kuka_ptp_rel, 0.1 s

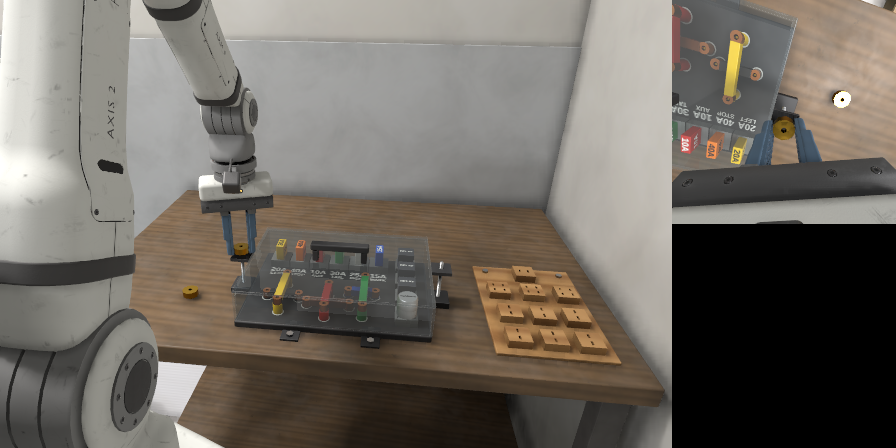R joints -21 17 122 0 41 159, 457 150 81, 0 0 -100, -67 74 0, 24. Torso joints 469. Base. Camera -94 -317 458, 80 42 -43, 47 -88 1

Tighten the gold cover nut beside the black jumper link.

PTP_REL {A1 -0.03, A2 -0.02, A3 0.02, A4 -0.02, A5 -0.01, A6 0.05}
GRIP(38.8)
